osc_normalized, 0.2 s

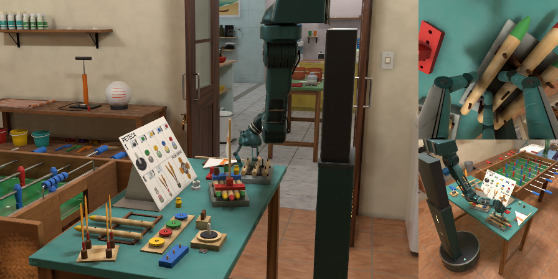R 269 -408 51, 8 1 -100, -99 -12 -8, 43, tips 0 -30 152, 26 15 152, -26 15 152. Base. Camera -168 1637 668, 28 -93 -23, -96 -29 -1

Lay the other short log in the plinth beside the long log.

[0.009, 0.004, 0.005, 0.000, 0.000, 0.000, 0.40, 0.000, 0.000, 0.000, 0.000, 0.000, 0.000, 0.000, 0.000, 0.000, 0.000, 0.000, 0.000]
